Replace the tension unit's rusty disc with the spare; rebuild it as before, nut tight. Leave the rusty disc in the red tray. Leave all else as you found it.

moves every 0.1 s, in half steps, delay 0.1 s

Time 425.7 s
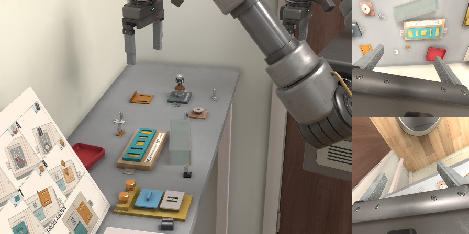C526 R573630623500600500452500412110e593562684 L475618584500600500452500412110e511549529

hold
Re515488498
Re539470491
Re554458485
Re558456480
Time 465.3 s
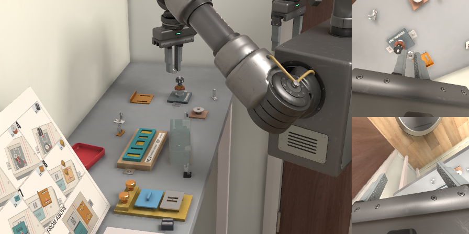C526 R570630638500600500439500421110e625539672 L490651641500600500415500447017e488571579

L443530415500514500500e443506424
L444530417500514500500
L443532420500512500500
L454546435500510500500
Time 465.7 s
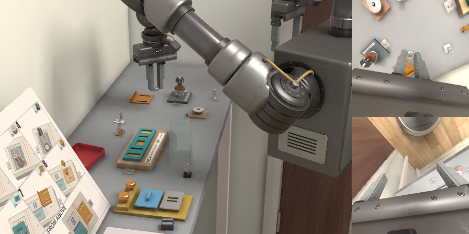C526 R570630638500600500439500421110e625539672 L476658621500600500410500457017e472573559

L467558453498508501500
L483558475
L494548492e487524501
L499532498500500500500e493514505
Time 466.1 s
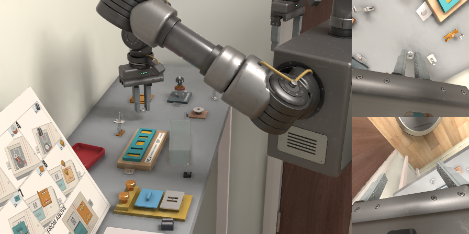C526 R570630638500600500439500421110e625539672 L470669613500600500408500462017e467578554

L500520500
L500510500
hold
hold
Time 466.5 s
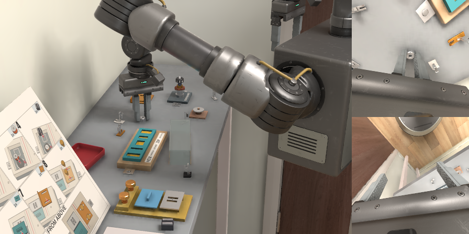C526 R570630638500600500439500421110e625539672 L470674613500600500408500462017e466581555

L500502500500500500512
hold
hold
hold
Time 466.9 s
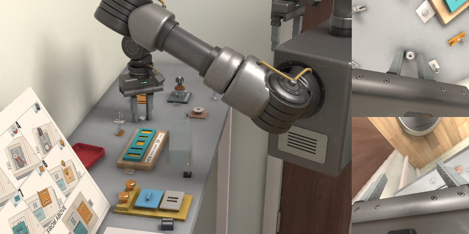C526 R570630638500600500439500421110e625539672 L470674613500600500408500462029e466581555

L501496502
L501486502
L501472502500500500507
L504450505
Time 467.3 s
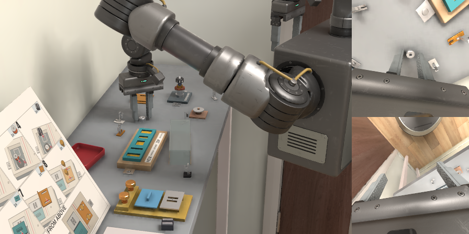C526 R570630638500600500439500421110e625539672 L470672613500600500408500462029e466580555

L512434514
L528438536
L542452560e543470551
L553464576e550478568
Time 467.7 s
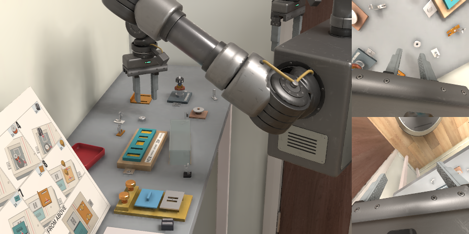C526 R570630638500600500439500421110e625539672 L474660618500600500408500462036e471574557

L558468582e554486573
L558472582e557492574
L558474582e563494574
L554476577e563496569
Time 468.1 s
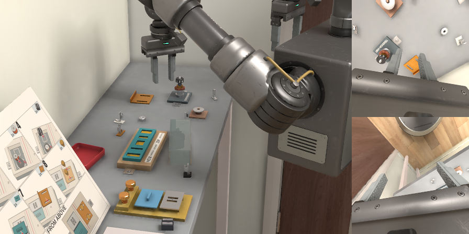C526 R570630638500600500439500421110e625539672 L486653636500600500408500462036e482570572

L551482570e560500562
L537504554
L523530536
L509542516
